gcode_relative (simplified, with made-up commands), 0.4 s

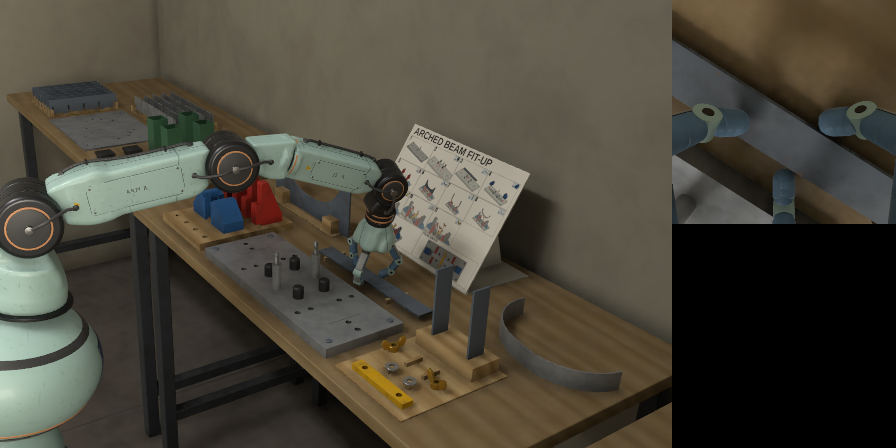R 670 -103 878, 1 23 -97, 1 -97 -23, 56, tips 0 -36 137, 31 18 137, -31 18 138. Base. Camera -334 -1382 1706, 53 75 -40, 82 -57 4

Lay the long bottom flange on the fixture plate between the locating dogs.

G91 G1 X-0.3 Y0.7 Z-3.9 A3.2 B1.0 C0.0 S55.4
